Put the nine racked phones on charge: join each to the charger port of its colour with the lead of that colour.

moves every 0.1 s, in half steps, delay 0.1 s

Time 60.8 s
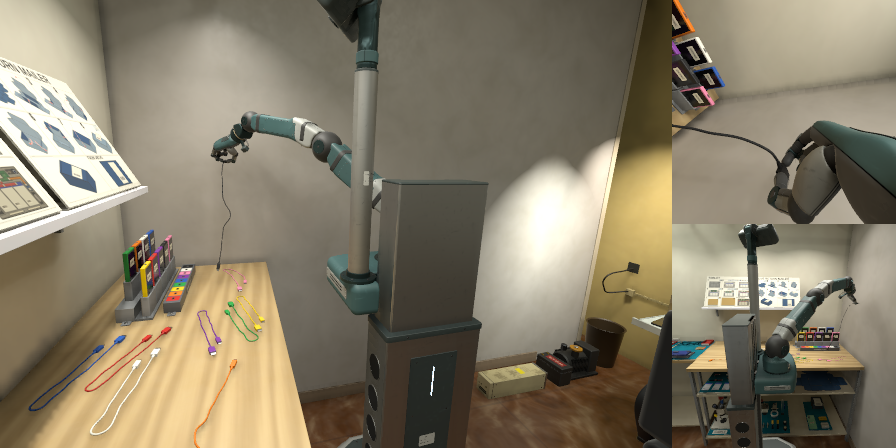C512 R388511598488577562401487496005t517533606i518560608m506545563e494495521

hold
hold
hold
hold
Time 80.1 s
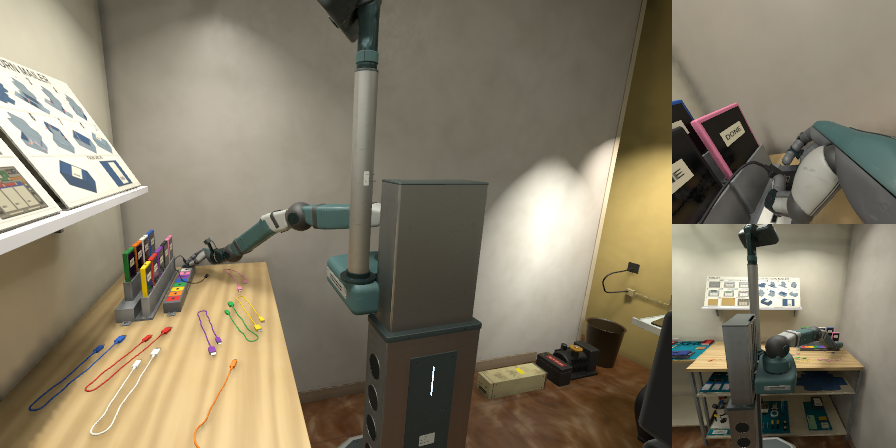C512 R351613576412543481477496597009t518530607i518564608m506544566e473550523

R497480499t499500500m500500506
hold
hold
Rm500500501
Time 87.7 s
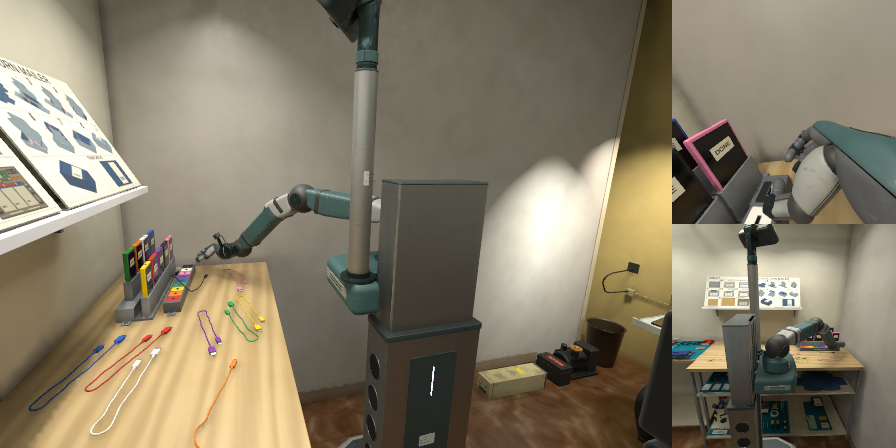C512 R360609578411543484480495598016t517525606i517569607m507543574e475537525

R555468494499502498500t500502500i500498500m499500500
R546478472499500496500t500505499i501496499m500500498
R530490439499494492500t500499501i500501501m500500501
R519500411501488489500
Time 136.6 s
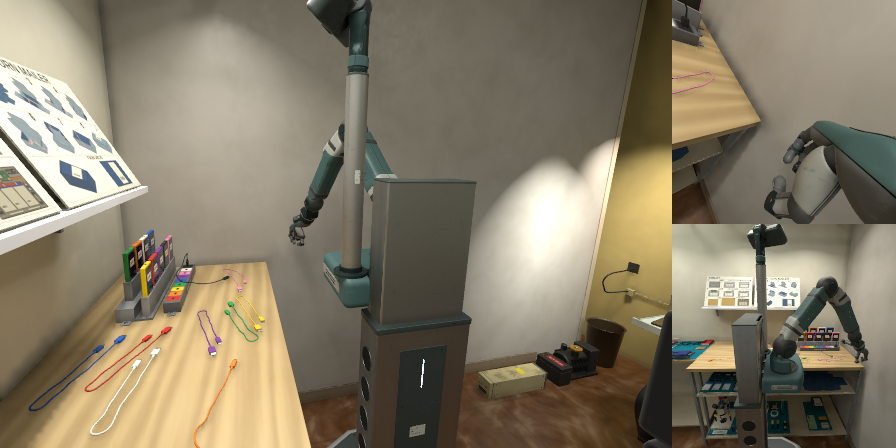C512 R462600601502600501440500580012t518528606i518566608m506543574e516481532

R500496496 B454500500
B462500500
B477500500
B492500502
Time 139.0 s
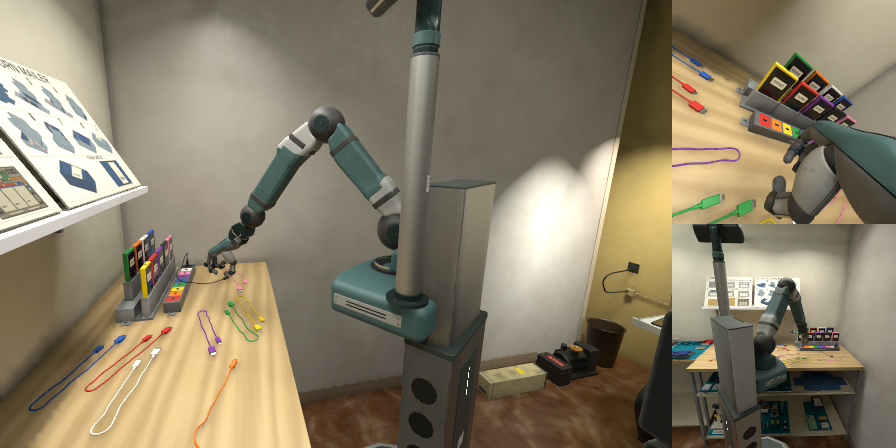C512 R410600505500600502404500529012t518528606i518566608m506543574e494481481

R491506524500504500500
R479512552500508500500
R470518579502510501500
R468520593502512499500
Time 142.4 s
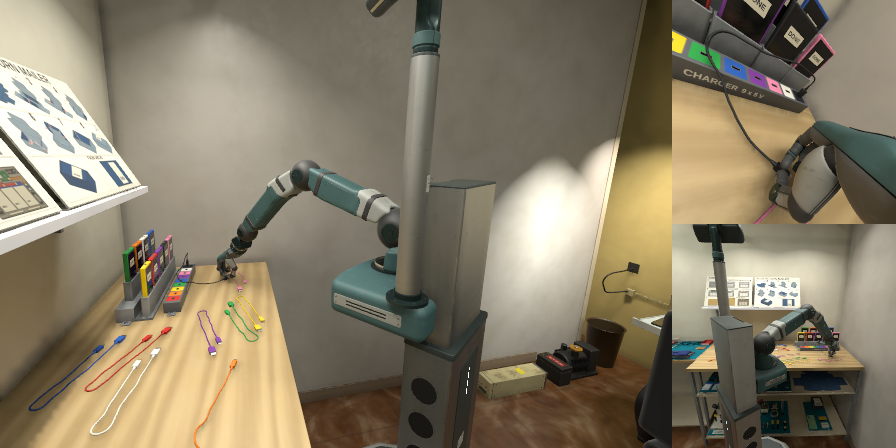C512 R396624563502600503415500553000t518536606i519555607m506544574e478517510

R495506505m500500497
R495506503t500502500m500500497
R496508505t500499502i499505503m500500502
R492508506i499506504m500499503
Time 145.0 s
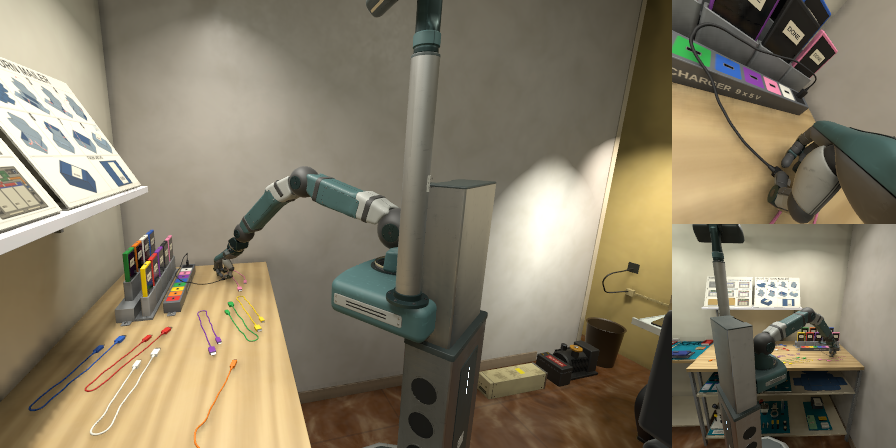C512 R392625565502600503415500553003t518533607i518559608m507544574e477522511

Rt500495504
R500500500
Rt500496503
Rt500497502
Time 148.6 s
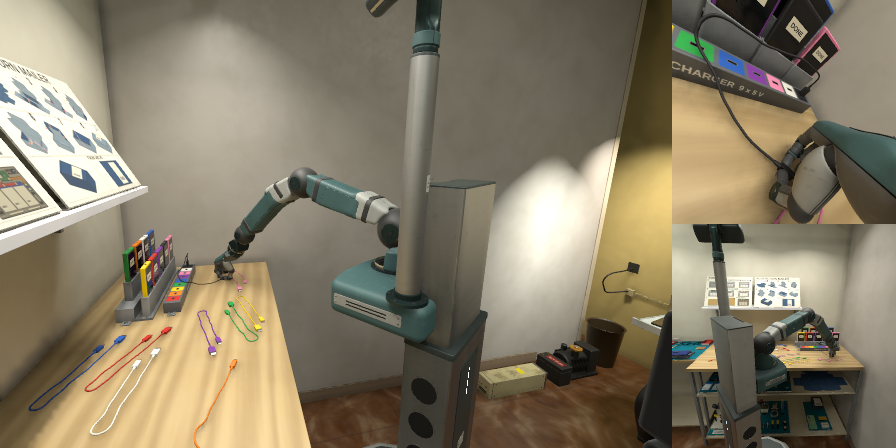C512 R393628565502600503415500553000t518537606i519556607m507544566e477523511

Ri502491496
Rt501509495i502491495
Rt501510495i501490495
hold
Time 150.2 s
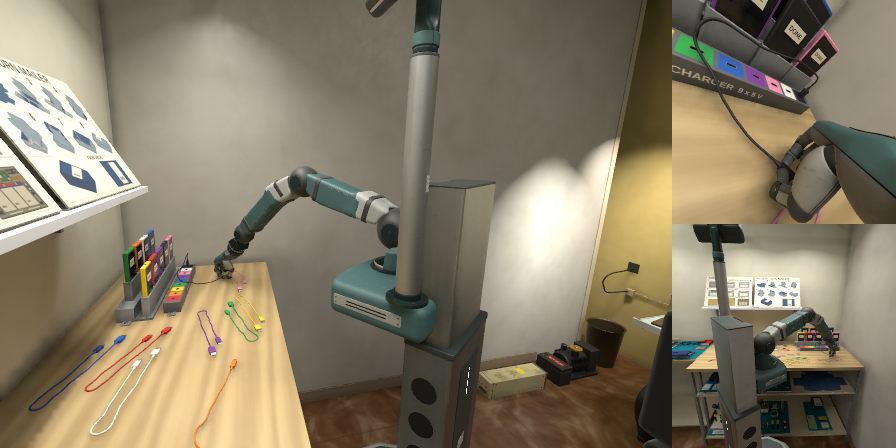C512 R393624565502600503415500553000t518538605i519555607m507545563e478520510

R514442516500504500500
R528456533500506500500
R543472545499510498500
R551482554498512499500
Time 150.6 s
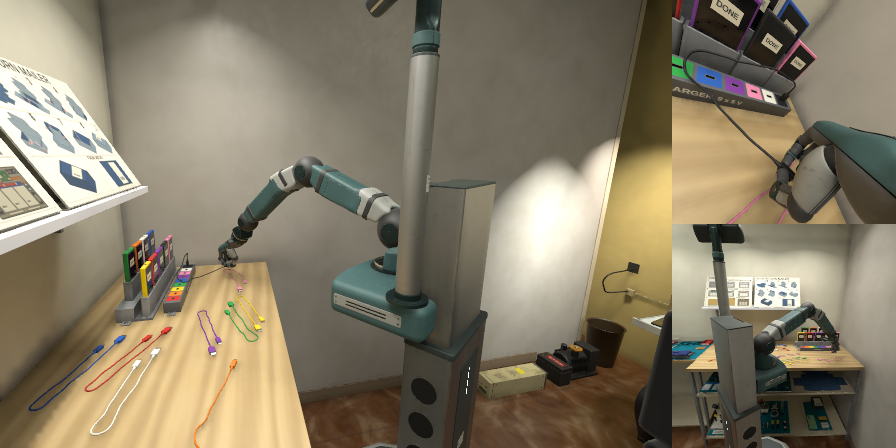C512 R398614571502600503418500557000t518538605i519555607m507545563e482513512

R557486557500512500500
R559490556500512500500
R562490555500512500500
R562490553500512500500
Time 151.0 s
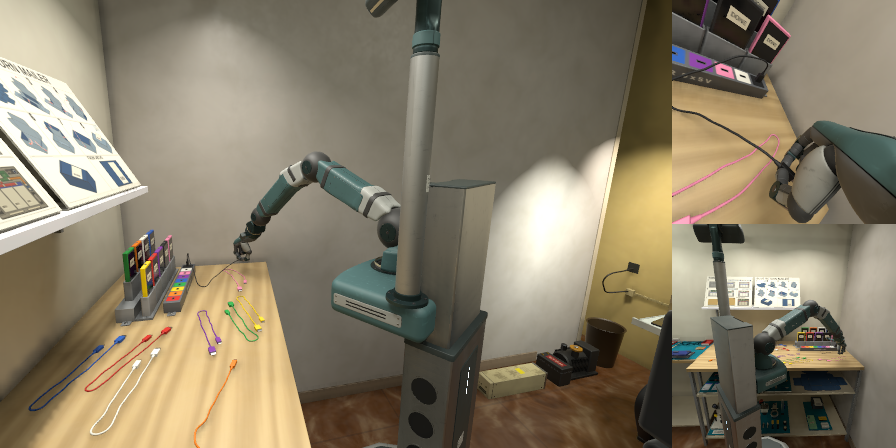C512 R411612583502600503423500564000t518538605i519555607m507545563e488510516

R564490553500512500500
R565490551500514500500
R567488550500514500500
R570490547500512500500
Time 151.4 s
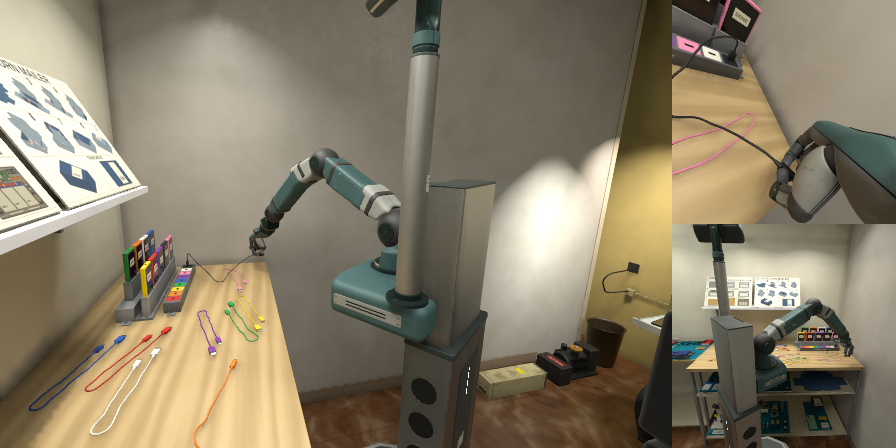C512 R424609593502600502430500572000t518538605i519555607m507545563e494506520

R568488546500512500500
R565490541500512500500t501512494i503487492
R560492538500510500500
R542496528500508500500
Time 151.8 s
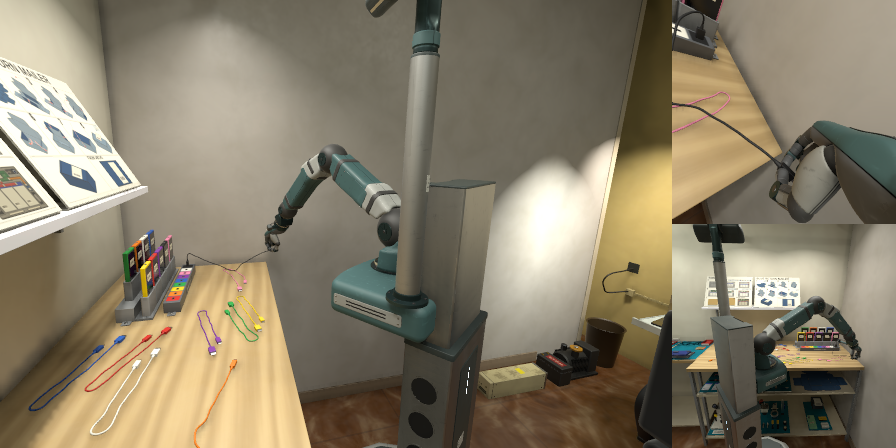C512 R438607602502600503437500577000t518538605i519555607m507545563e501504523

R516504517498504499500
R482514505498500499500
R455524498498496499500
R432534489498492499500
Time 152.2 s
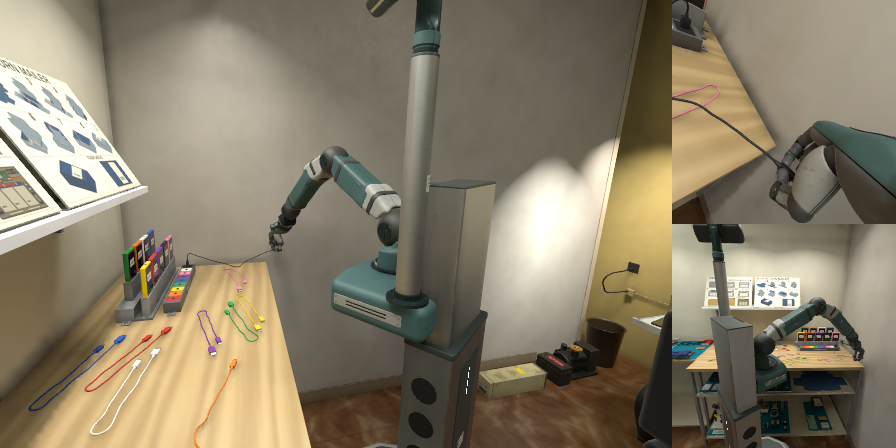C512 R437609604503600501438501578000t518538605i519555607m507545563e500505524

R419540486498492499500
R410542481496492501500
R410542479498492501500
R426538482498492501500
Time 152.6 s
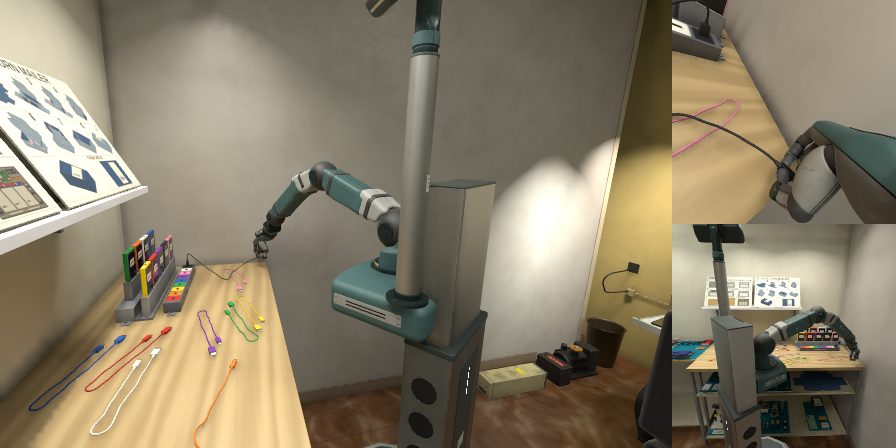C512 R417619600503600498432503573000t518538605i519555607m507545563e490522525

R444536484
R468534489499498502500
R487534494
R498520499
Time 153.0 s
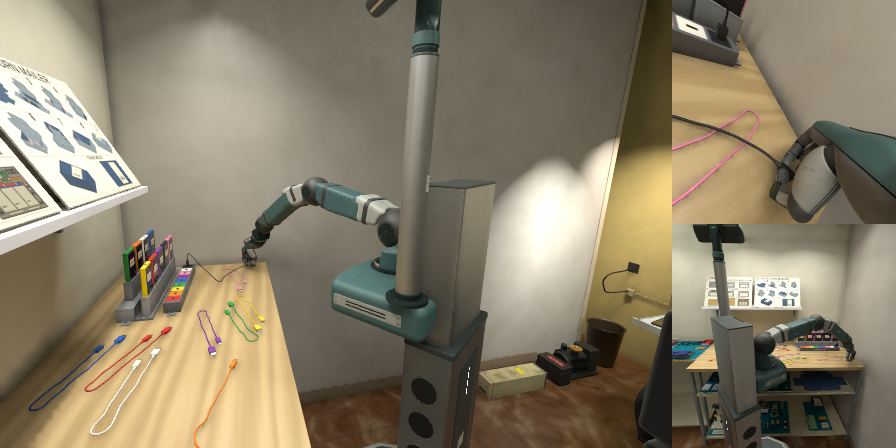C512 R409627598503600497430504572000t518538605i519555607m507545563e486532525

R500506500
hold
hold
Rt500509496i502490493
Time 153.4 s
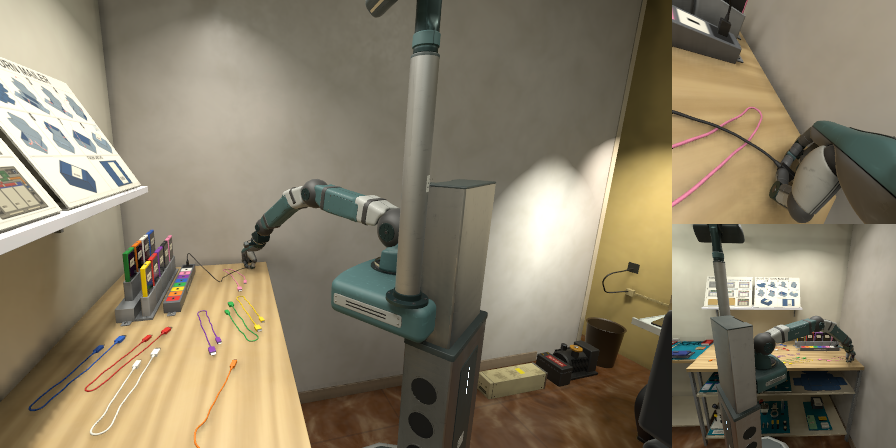C512 R409627598502600498431503572000t518538605i519555607m507545563e485533525

Rt500503499i501496498
Rt500499500i499501500
Rt500497500i497503500
Rt501495500i499505500
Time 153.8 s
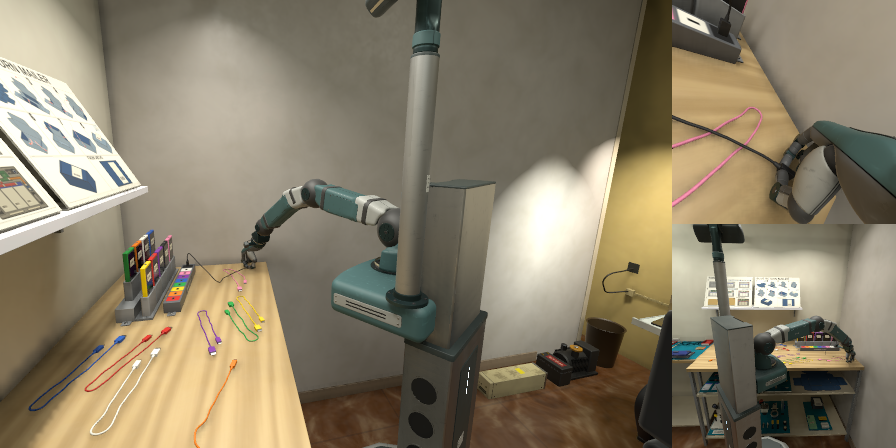C512 R409627598502600498431503572000t518536606i519556608m507545563e485533525

Rt500492501i499509500m500499505
Rt500494501m500498507
Rt500497500i499505500m500498508
R500498500t499498500i499503500m499500506
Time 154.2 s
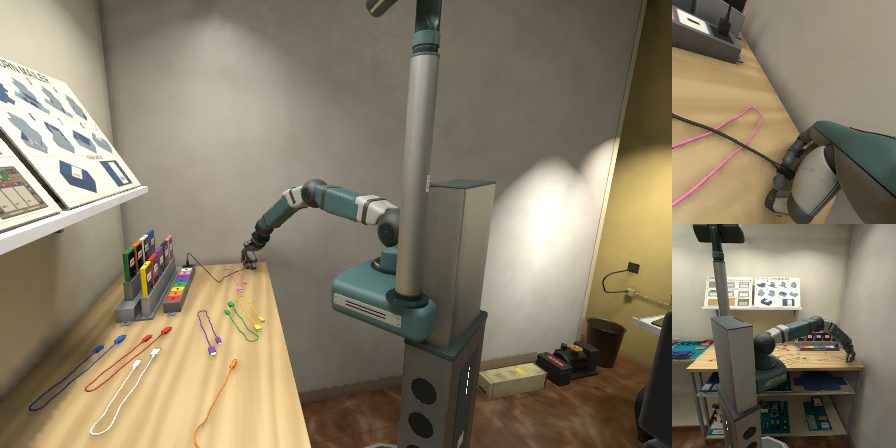C512 R409627598502600498431503572009t518529606i518564607m507543568e485533525

R501482498m499501504
R502464494i500501500
R505458483499498498500
R509466475m500500501
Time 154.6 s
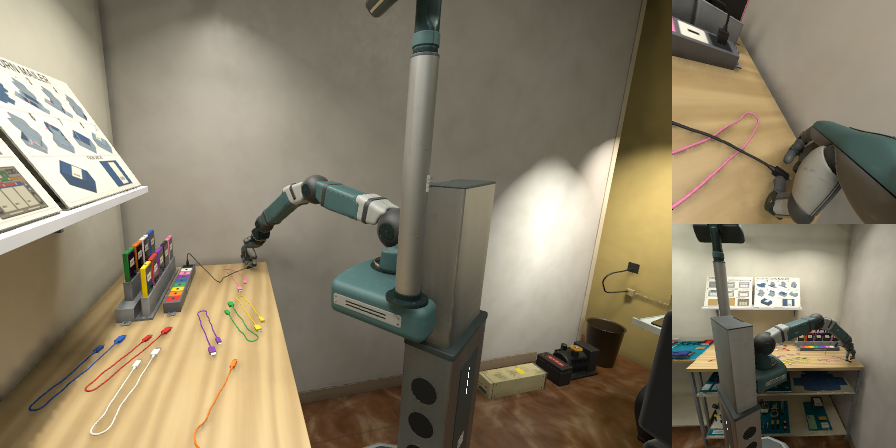C512 R410621596503600497430504571012t517528606i517566608m506544573e486527524

R507482483499498498500
R502494492
hold
hold
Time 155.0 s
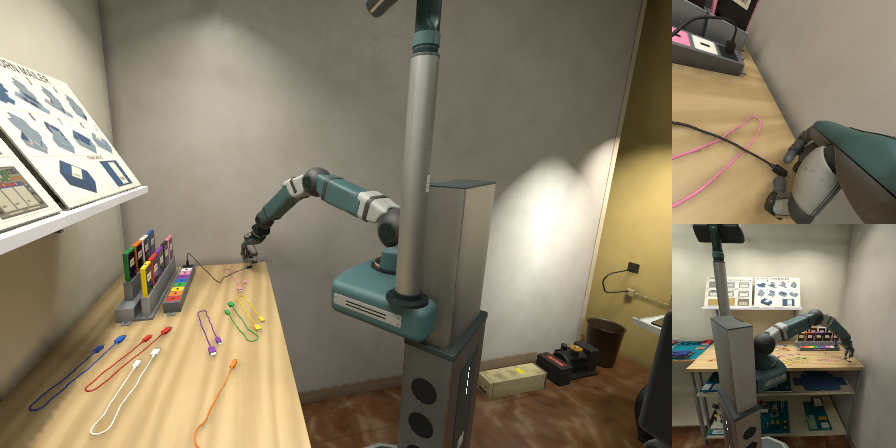C512 R411619594504600497429505571012t517528606i517566608m506543574e487523523

hold
hold
hold
hold
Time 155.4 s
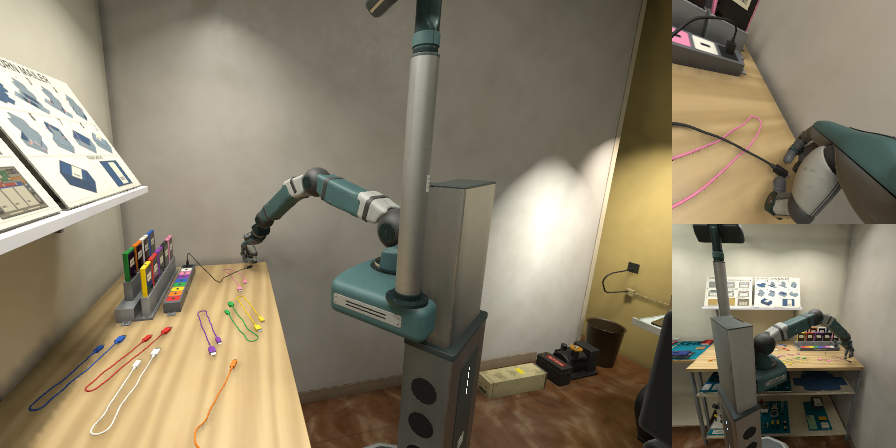C512 R411619594504600497429505571012t517528606i517566608m506543574e487523523

hold
hold
hold
hold
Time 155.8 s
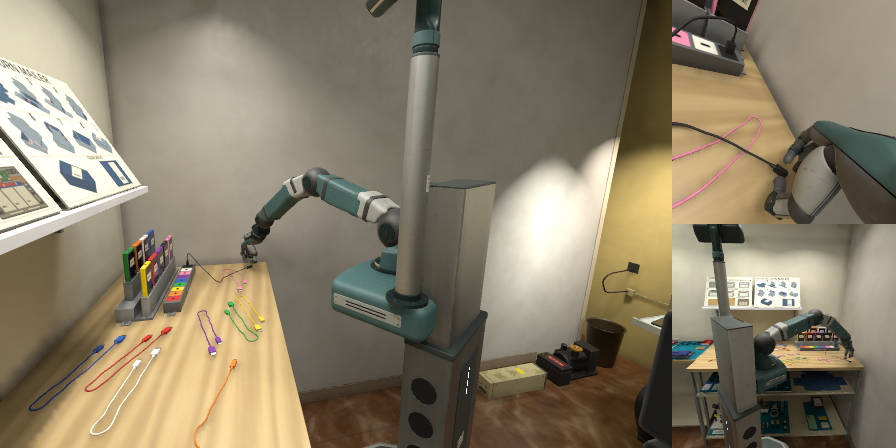C512 R411619594504600497429505571012t517528606i517566608m506543574e487523523

hold
hold
hold
hold
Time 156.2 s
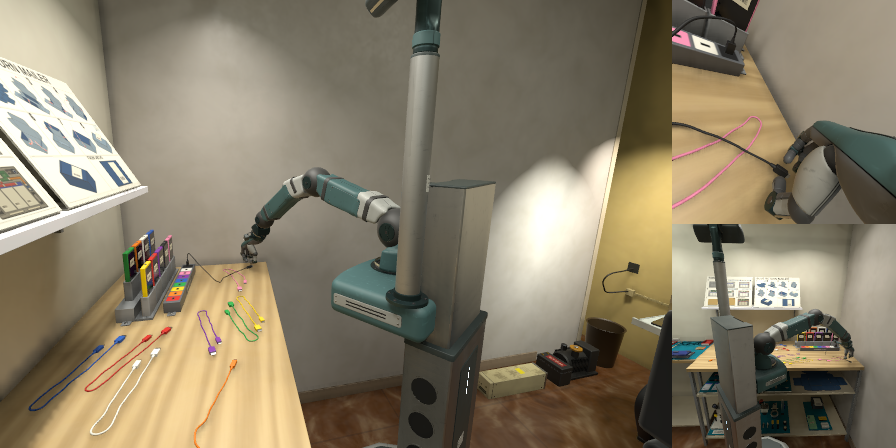C512 R411619594504600497429505571012t517528606i517566608m506543574e487523523

hold
R493506510504494499500t501505500i501495500
R488512520509488498500
R487518523511486497500i500495500
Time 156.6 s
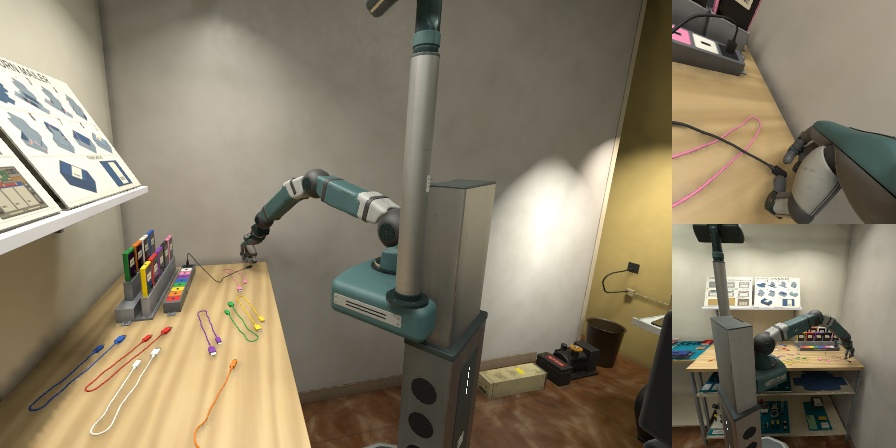C512 R410620595504600499427504569009t517530606i518564608m506543574e486524523

R488518520511488497500t500502500i500495500
R492518512508492500500i500496500
R496516505504496501500t500501500
R499510502t500502500
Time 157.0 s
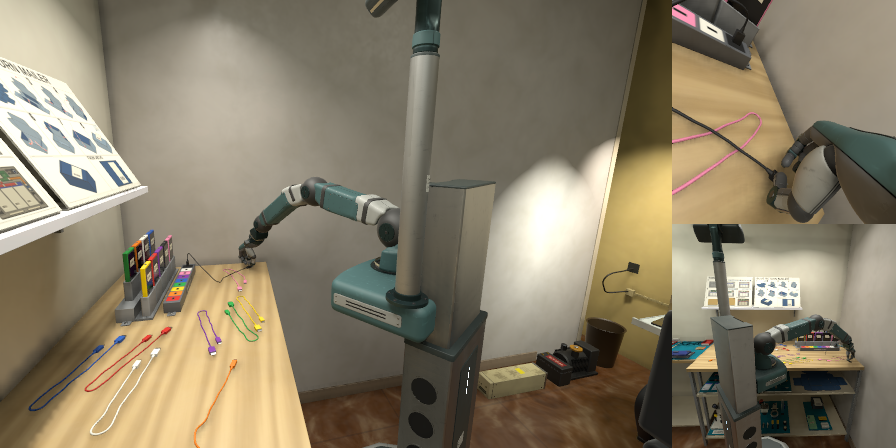C512 R408624599505600506422500563003t518533606i518559608m506543574e485532525

Rt500499500
R500504500500500500500t500501499i501497499m500500499
R500506500t500500499i500499500m500500501
R500506500t500503499i500497499m500500499
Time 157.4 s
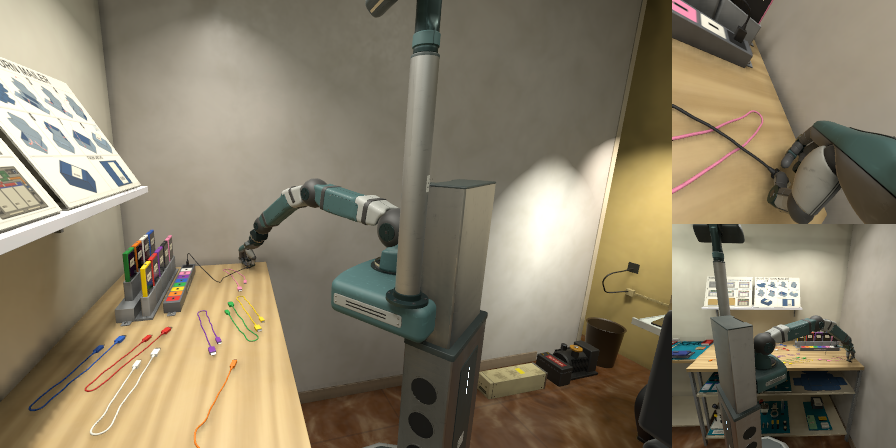C512 R408625599505600506422500563001t518534606i519557607m506543573e485533525

Rt500504498i500497498m500500497
R502500499t500503499i500497499
R505500495m500500497
R508502494t500499502i500503502m500500502
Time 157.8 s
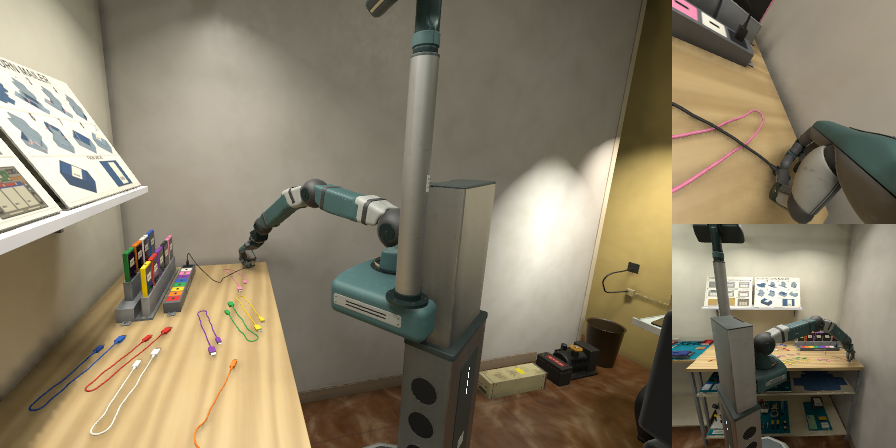C512 R408625599505600506422500563000t518537605i519555606m506543570e485532525

R507502496i499504502
R505504497
R505504497t500499501i499502501m500500502
R505504495
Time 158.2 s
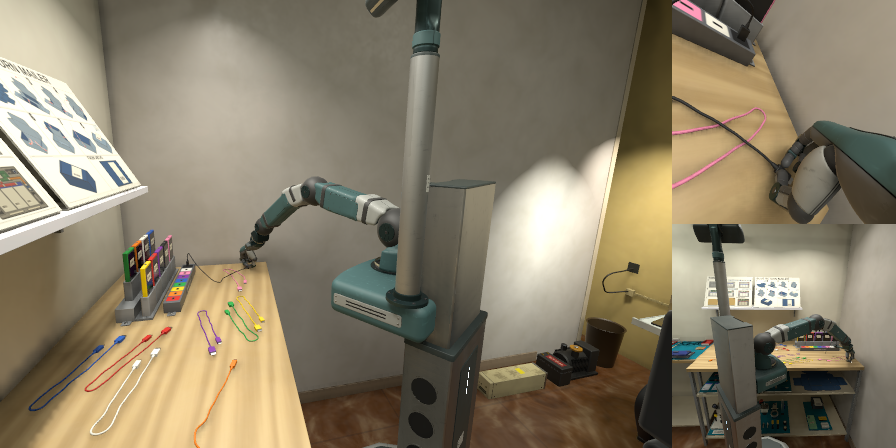C512 R409626598505600506422500563000t518536606i518559609m506543573e485530524

R505504497
Rt500500501i500499500
Ri500498499
R500502500t500501499i501497498
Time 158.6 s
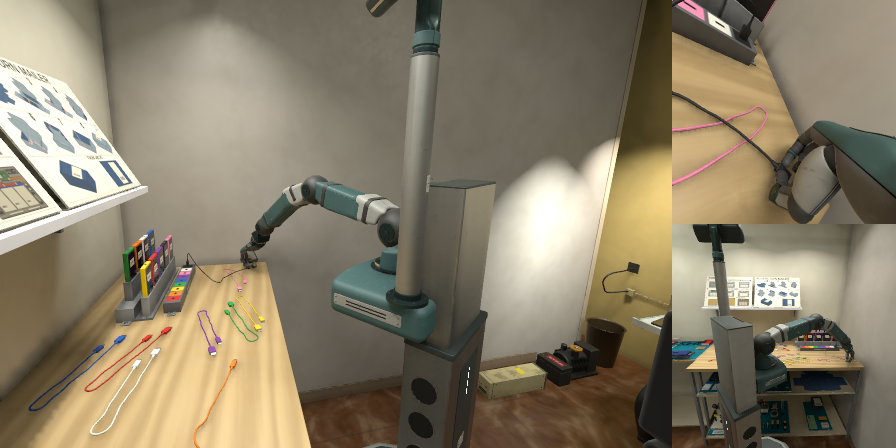C512 R410626598506600506422500563001t518536607i518560609m506543574e486530524

Rt500504498i501495497m500500498
Rm500500497
Rm500500497
Rm500500497
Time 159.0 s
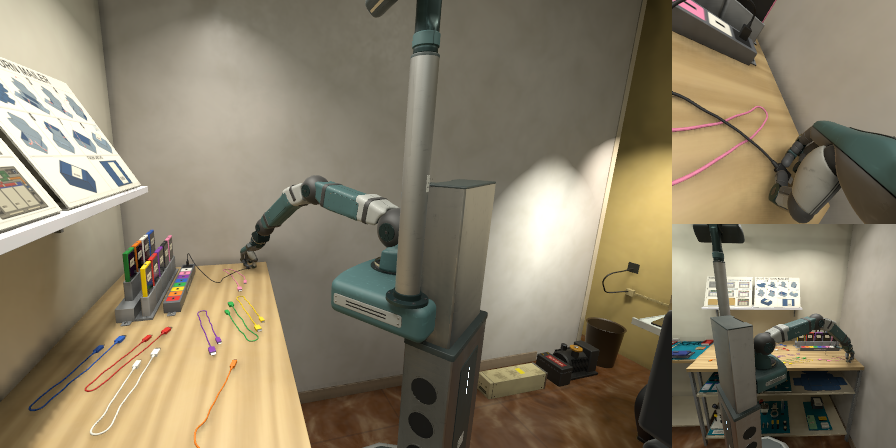C512 R410626598506600506422500563000t517536606i518559608m506543572e486530524

R499504502m500500497
R499506504t501503498m500500497
Ri501497499m500500497
R499508502
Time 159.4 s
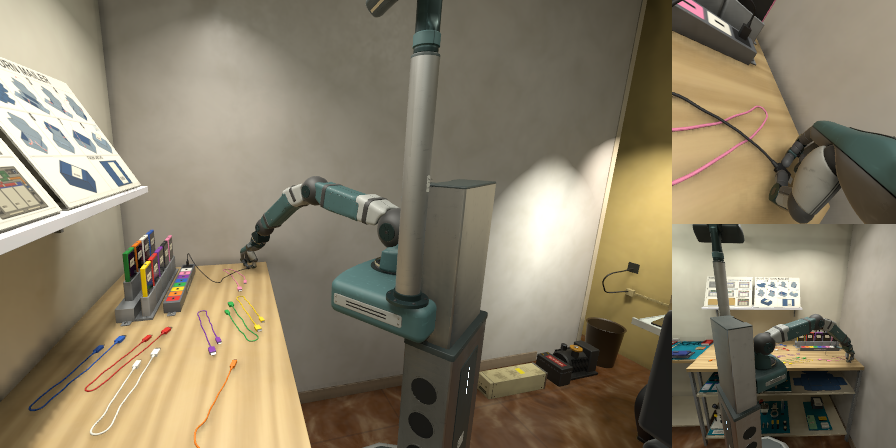C512 R410626598506600506422500563000t518536606i518559608m506543568e485530524

R502508501t500502500i500497499m500501498
R502508501m500501500
R500508500
Ri500498499
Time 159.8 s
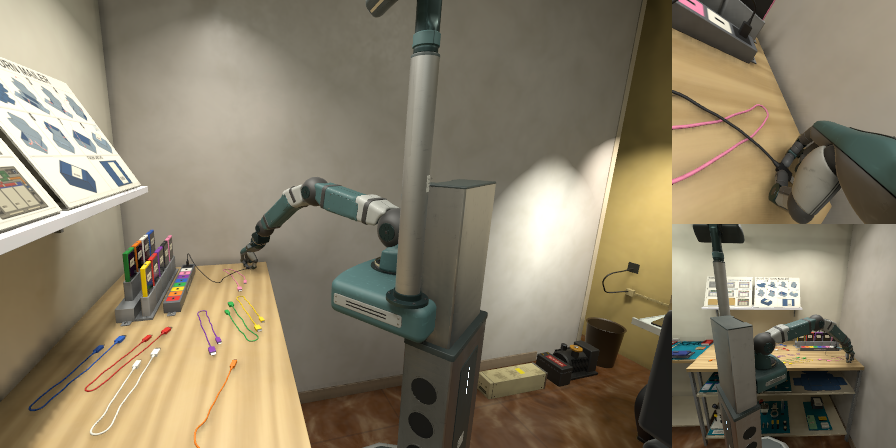C512 R410627598505600507422500563001t518536606i518559608m506544567e485531525

hold
hold
Rm500500501
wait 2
Rt501506497i501495498
Rt502511495i502491496
Rt502514493i502487494m500500498
Rt502514492m500500497
Ri503487493
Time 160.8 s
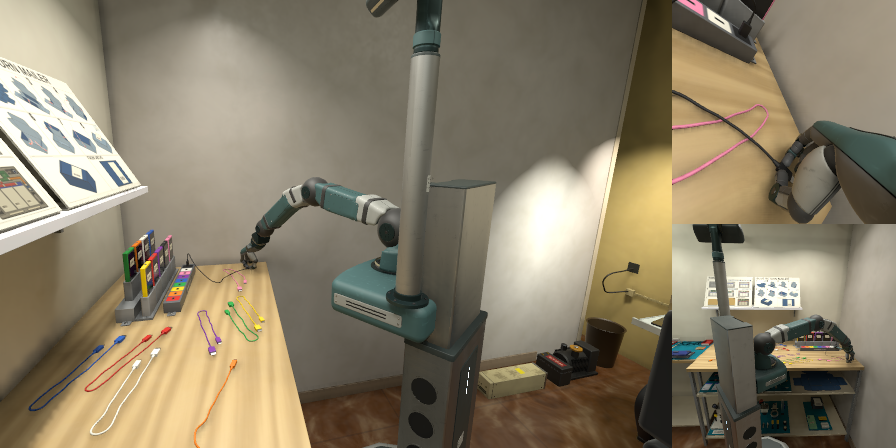C512 R410627598505600507423500563001t518536606i518559608m506544567e485531525

Rt502515492m500500497
Rm500501498
hold
hold
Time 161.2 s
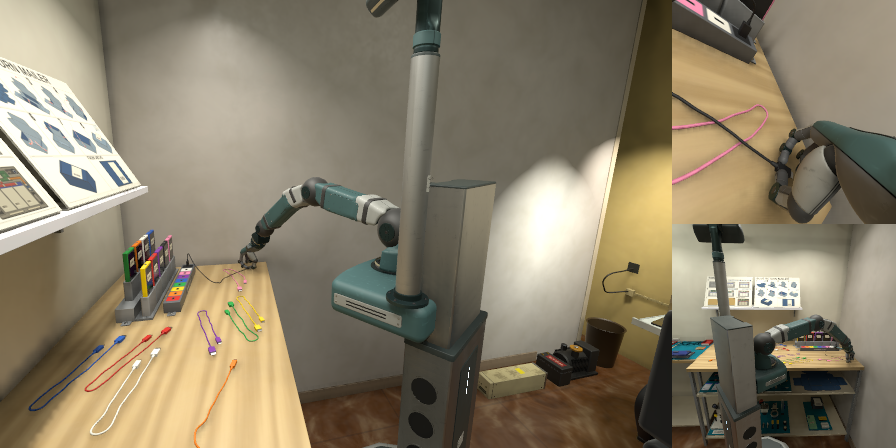C512 R410627598505600507423500563000t518536606i525558608m506545563e485531525

R502502499
R500482500
R498456499500500500500
R488432497500504506500t504514491i495487492m500500499
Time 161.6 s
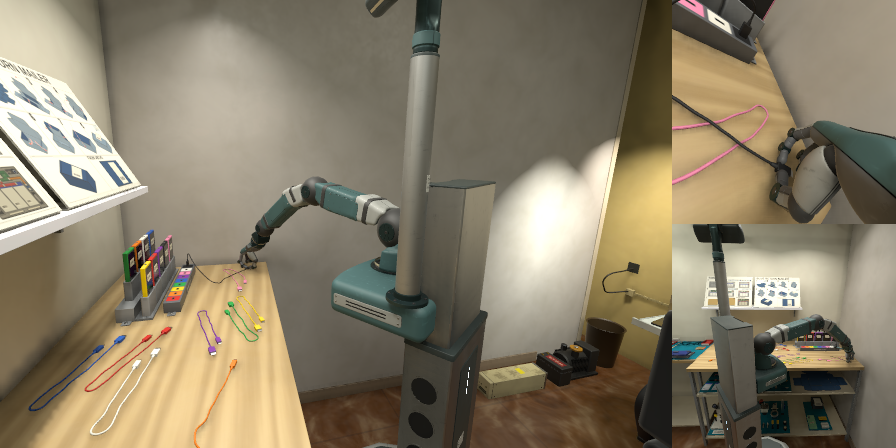C512 R410626598506600506423500563000t517537606i526558608m506545563e486530524

R476426489498512514500
R456434477495520526500
R438442468492528537500
R430446462488530544500
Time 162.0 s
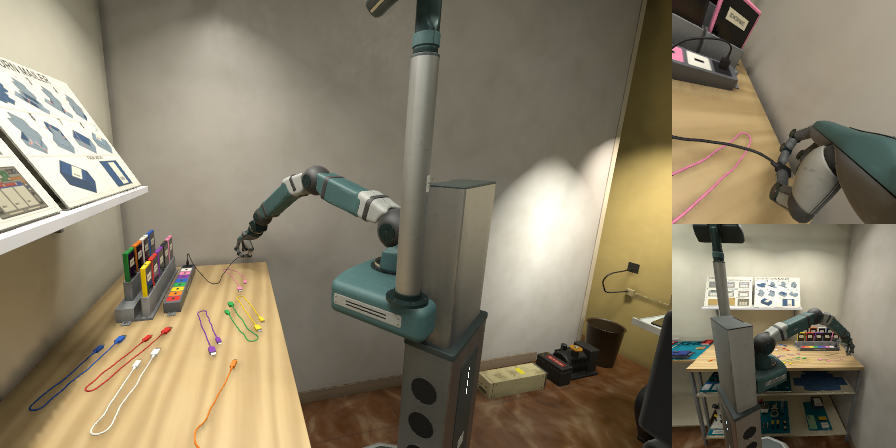C512 R402610595491600504431491571000t517537606i524558608m506545562e486519520

R429450457487528546500
R430454453485526548500
R429454451482524549500
R429454449480522548500t505514491i497486491
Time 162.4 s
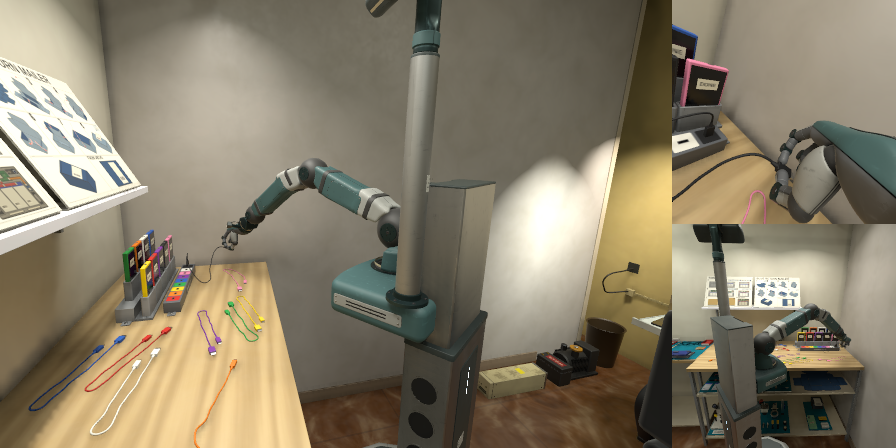C512 R386599585458591499453479586000t517537606i524558608m506545562e483514514

R432456448478518550500
R432458446476516549500
R432458446474514549500
R433458442472510548500i500486492
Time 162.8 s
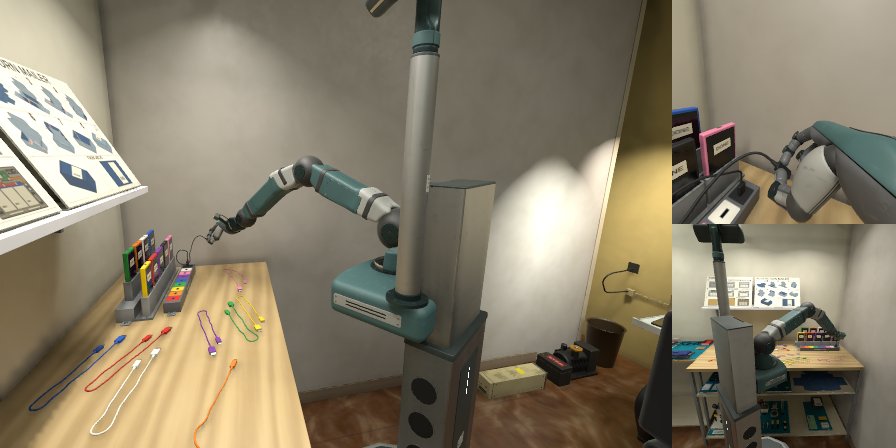C512 R370588574428569493472481594000t520537606i521559608m506545562e479514509

R436460441470508548500
R438460441468506547500
R438462441468504547500i502488493
R440464440469500545500
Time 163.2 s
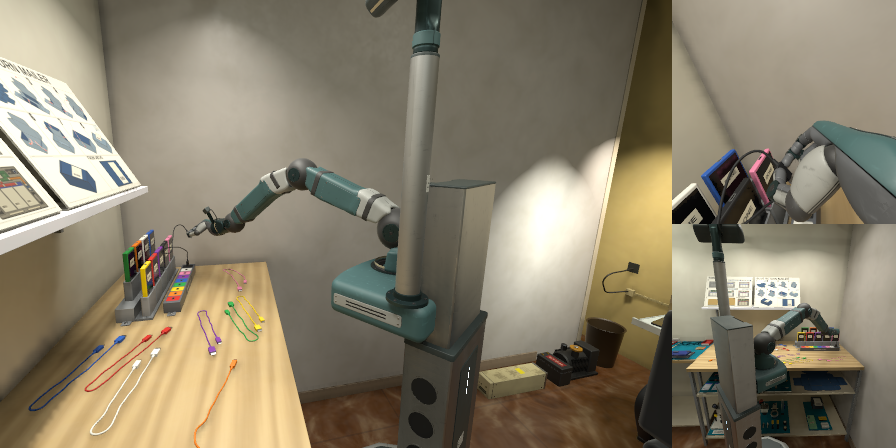C512 R357580563410542486482493598000t521537606i518559608m506545562e475516505

R446472441470498541500
R457492455475498530500
R467518470484498519500
R479536486493498510500
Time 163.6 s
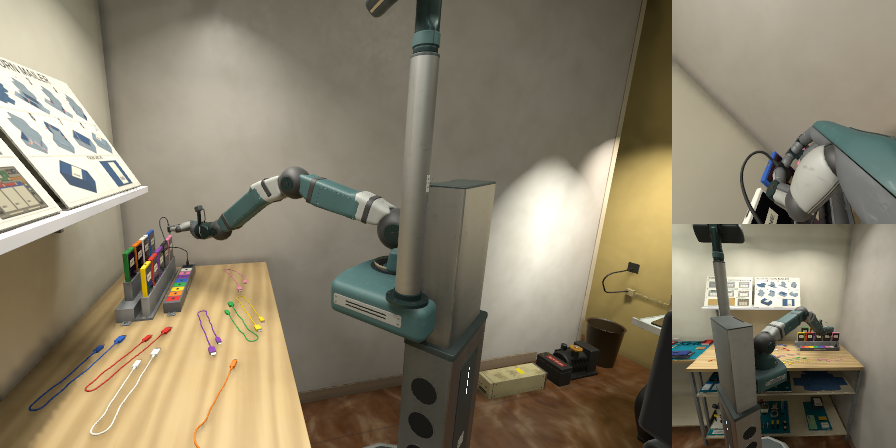C512 R345573551403511480481509598000t521537606i518559608m506545562e470523500

R488542492
R496526499
R500508500
R502500501
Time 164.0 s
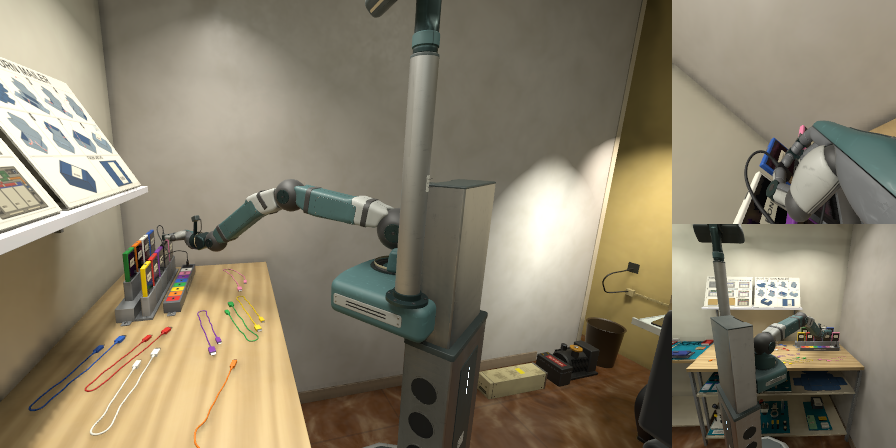C512 R342580549402505479479512597000t521537606i518559608m506545562e468532500

hold
hold
hold
Rt500514492i503487493
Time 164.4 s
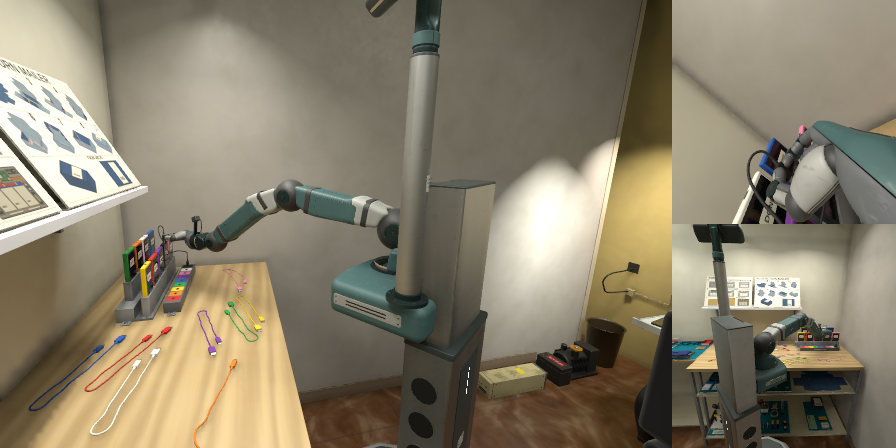C512 R342580548402506479479512597000t521537606i518559608m506545562e468532500

hold
hold
Ri499486491
hold
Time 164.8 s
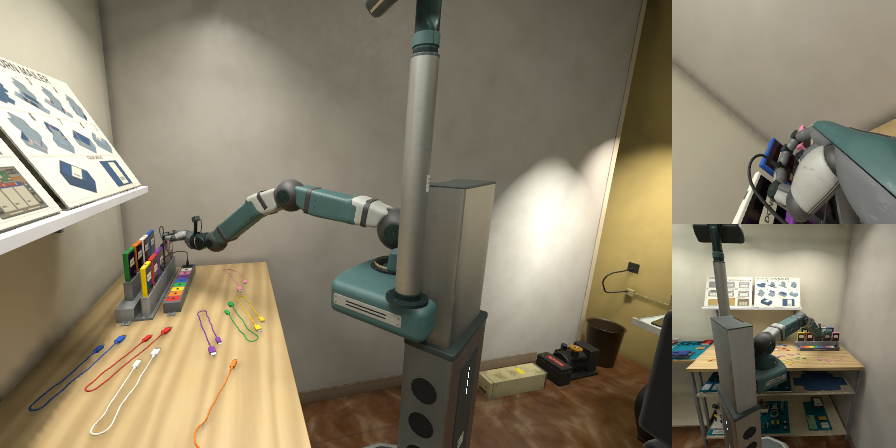C512 R342580549402506479479512597000t520537606i523559609m506545562e468532500

hold
hold
hold
R509500498512500508500
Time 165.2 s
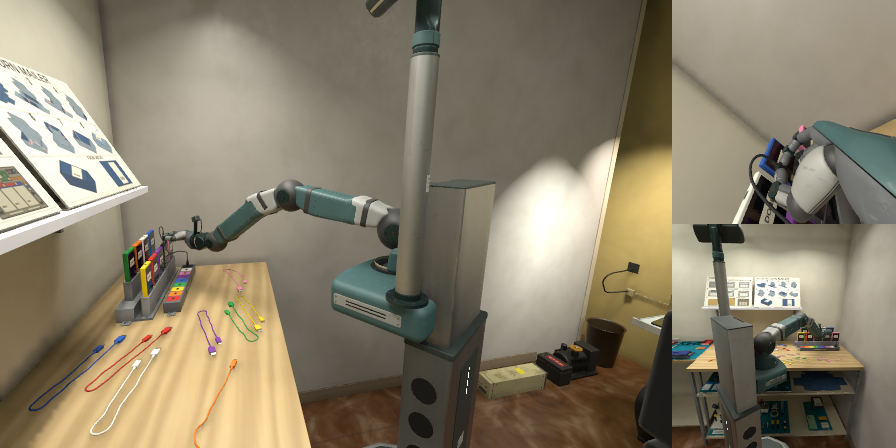C512 R342580549402506479479512597000t519537606i521559609m506545562e468532500

R518500497525500515500
R522502496530500519500
R520502495529502516500
R511500497518502511500
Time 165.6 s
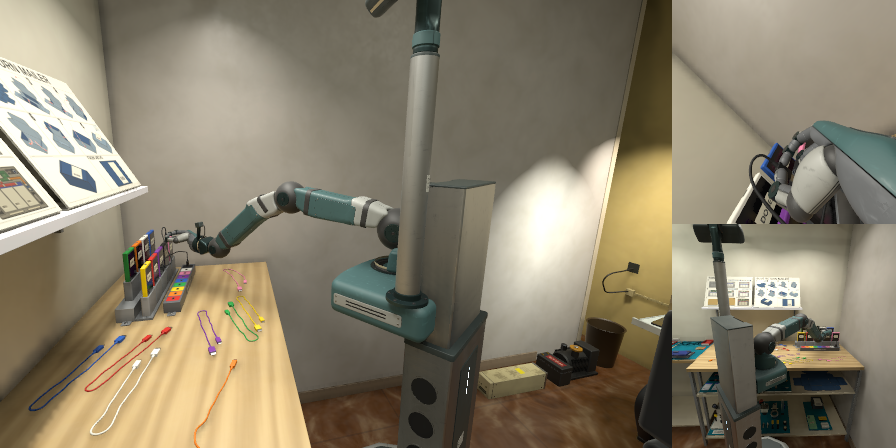C512 R345580548402500479479495598000t519537606i521559609m506545562e468534500

hold
R501500498
hold
hold
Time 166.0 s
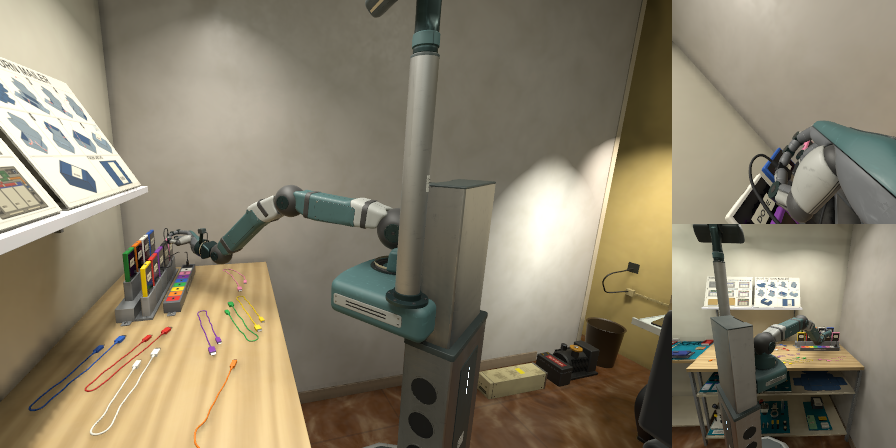C512 R346580548402497480480487597000t519537606i521559609m506545562e467536501

hold
R500500500500500500500
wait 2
R492500506496500499500
R485500510490500499500
R484502514488500499500
R484502514488500499500
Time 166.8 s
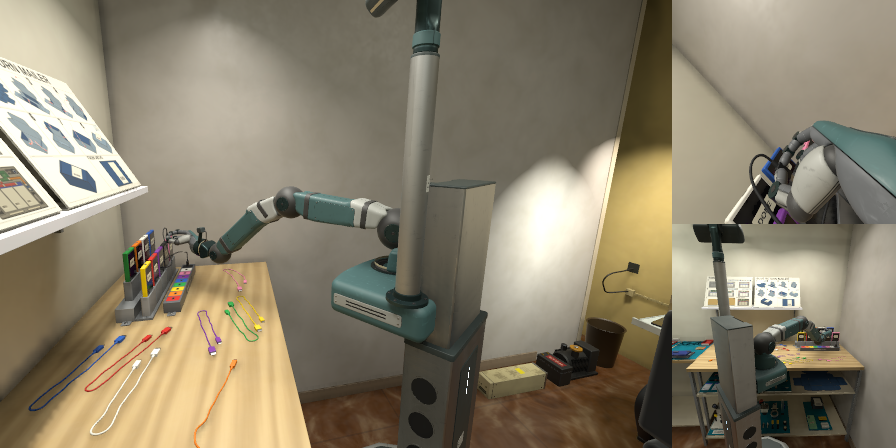C512 R345580549402497479480490597000t519537606i521559609m506545562e467538501

R486502515488500499500
R486500515488500497500
R484502514490500497500t503513492i500485490
R486500513490500499500
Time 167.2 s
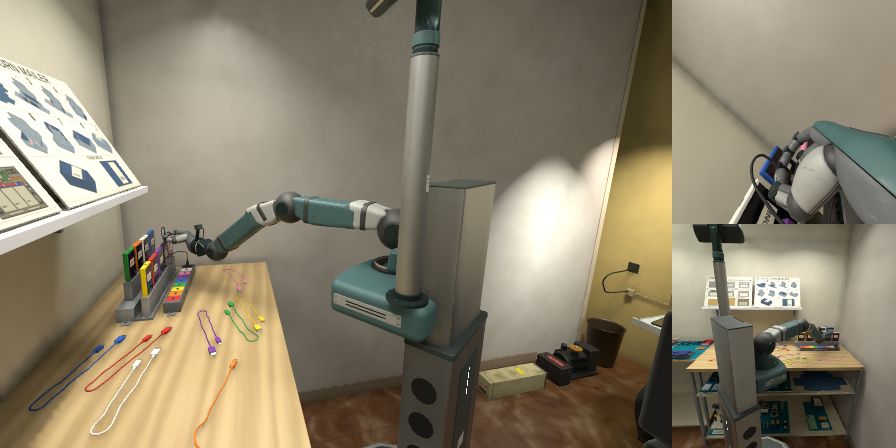C512 R341580551402496480480499598000t519537606i521559609m506545562e467541501

R492502508
hold
hold
hold
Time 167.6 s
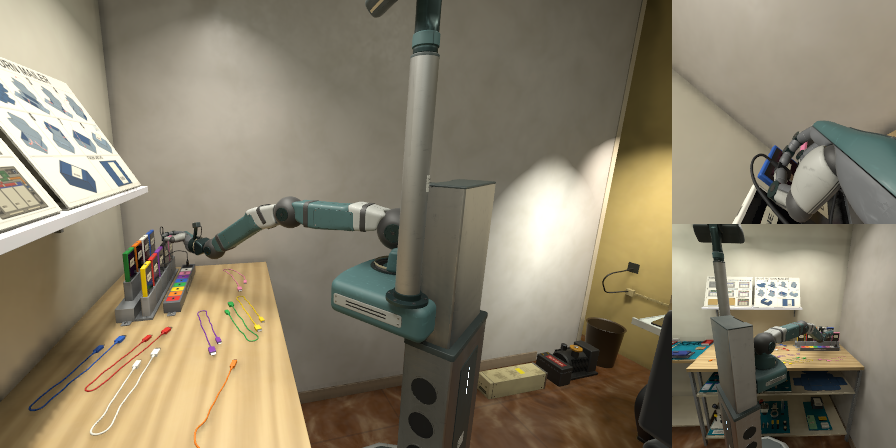C512 R339581553402496480480504598000t520537606i521559609m506545562e467545501

hold
R501498502498500493500t503514492
R503500503497500487500i501484489
R504504501498500491500
R502510501
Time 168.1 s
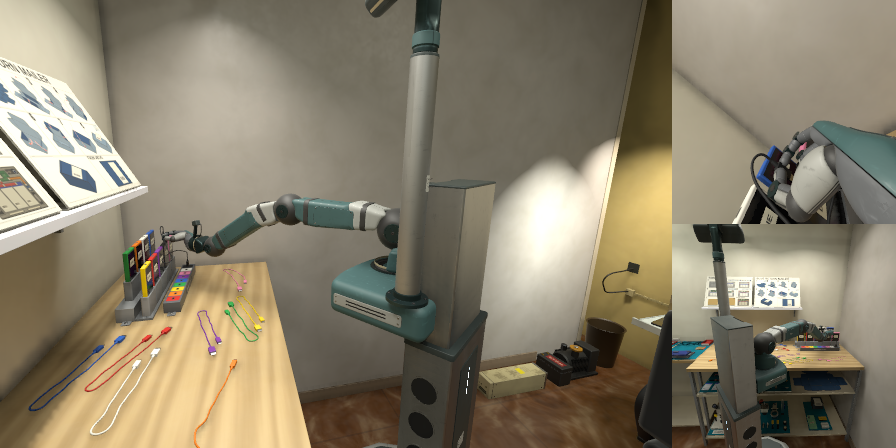C512 R339581553402500480480506598000t520537606i520559609m506545562e467542502

R498512499t498516491i503484490
R500510500
R500512500501500498500
R498514499502500499500
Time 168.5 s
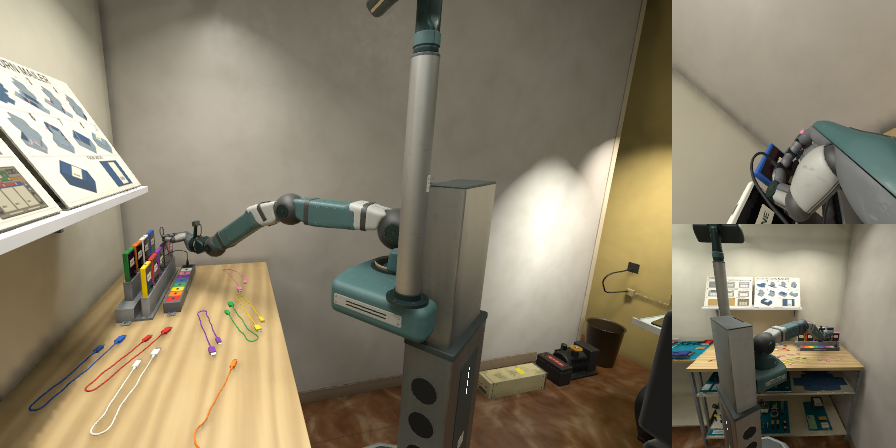C512 R339582553402501480480506598000t520536607i520558609m506545562e467543502

R496516499504500499500
R498516499
R500516500
R502512499500500500500
